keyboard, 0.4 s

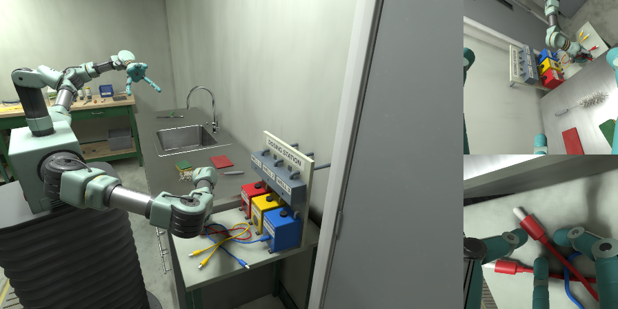R -155 705 851, -20 97 11, 91 22 -36, 33, tips 0 -25 147, 21 12 147, -21 12 147. L -403 189 1200, 57 38 -73, -81 43 -40, 142, tips 0 82 147, 71 -41 147, -71 -41 147. Base. Camera 1580, -1 42 91, 100 2 0

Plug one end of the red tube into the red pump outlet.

R> a1 f7 w1 q9
